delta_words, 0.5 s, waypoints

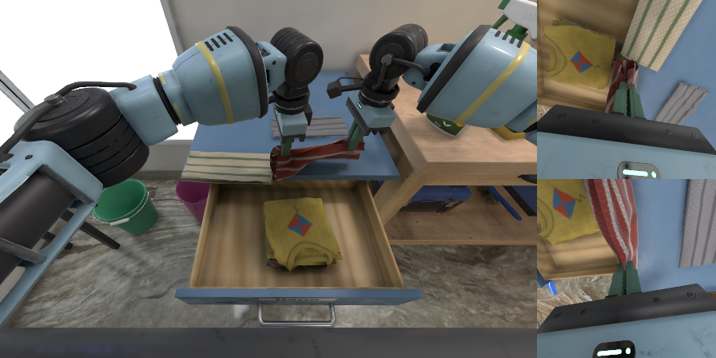R 206 353 389, -6 100 2, -13 -3 99, 4. L 41 354 369, -1 100 3, -14 -3 99, 3. Base. Head 0 52. Camera 570, 0 79 62, 100 0 0

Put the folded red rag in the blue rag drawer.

R left 118 up 8 near 35 ccw 32 tipleft 1 close 1 L left 79 up 10 near 125 ccw 33 open 2 B500500500
